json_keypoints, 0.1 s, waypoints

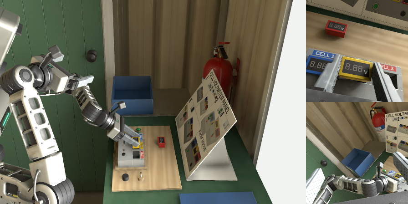R 357 -59 464, 55 80 -23, 73 -60 -32, 110. L 546 101 82, 77 -4 -63, -5 -100 0, 48. Camera 472 -994 880, 11 86 -50, 99 -12 2
{"right": {"points": [290.2, -154.9, 491.5, 309.2, -19.9, 485.1, 404.3, -97.9, 442.9]}, "left": {"points": [452.9, 106.0, 157.7, 543.8, 67.5, 81.6, 547.3, 135.3, 81.6]}}

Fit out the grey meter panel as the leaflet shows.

{"right": {"points": [290.2, -155.0, 491.5, 309.2, -20.0, 485.1, 404.3, -97.9, 442.9]}, "left": {"points": [452.1, 105.8, 148.5, 543.7, 71.1, 72.9, 546.8, 130.9, 72.9]}}
